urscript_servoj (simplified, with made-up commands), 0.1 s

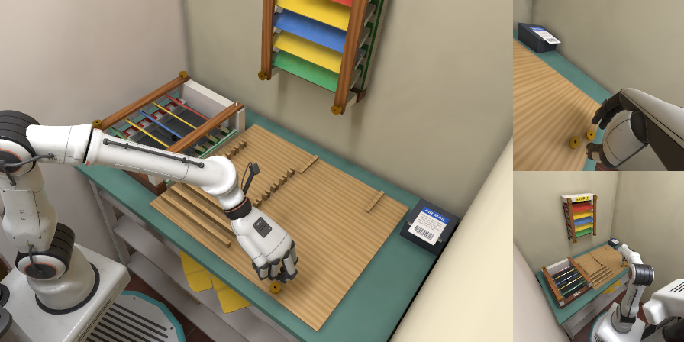R joints 58 2 114 -53 49 57, 286 -514 93, 0 -3 -100, -21 -98 3, 42, tips 22 35 177, 34 98 178, 9 98 178, -14 57 94, -30 56 84. Torso joints 347. Base. Camera -261 -710 1034, 64 28 -72, 42 -91 2
servoj([1.0078, 0.0299, 1.9817, -0.9298, 0.8578, 0.9890])
rq_move(177)
set_thumb([0.022, 0.035, 0.177])
set_index([0.034, 0.098, 0.178])
set_middle([0.009, 0.098, 0.178])
set_ring([-0.014, 0.057, 0.094])
set_little([-0.030, 0.056, 0.084])
set_torso([0.347])
set_base([0.000, 0.000, 0.0000])

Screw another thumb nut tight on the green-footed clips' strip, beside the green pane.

servoj([1.0355, 0.0686, 1.9874, -0.9886, 0.8235, 1.0741])
